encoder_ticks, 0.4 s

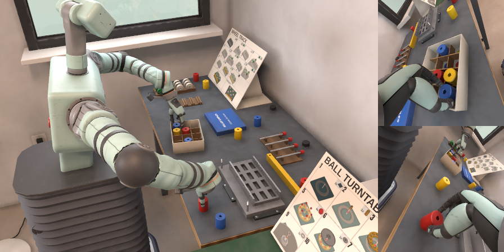R joints 65 99 -91 122 133 -29 -60, 358 -307 824, 0 0 -100, 32 95 1, 19, tips 13 17 105, 13 61 105, 5 37 62. L joints 45 65 -50 127 81 -72 33, 397 161 832, -8 11 -99, -56 81 14, 17, tips 13 -19 104, 13 -59 106, 5 -37 55. Torso joints 215. Base. Camera 111 -1150 1648, 21 82 -53, 96 -29 -6
2788,3174,1009,3436,3557,1715,1369,19,13,17,105,13,61,105,5,37,62,2563,2789,1479,3498,2974,1223,2424,17,13,-19,104,13,-59,106,5,-37,55,215,0,0,2048

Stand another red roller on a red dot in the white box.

2789,3174,1009,3435,3556,1714,1372,2,13,23,104,13,56,105,5,36,61,2559,2786,1477,3495,2968,1226,2422,21,13,-16,105,13,-62,106,5,-37,54,215,0,0,2048
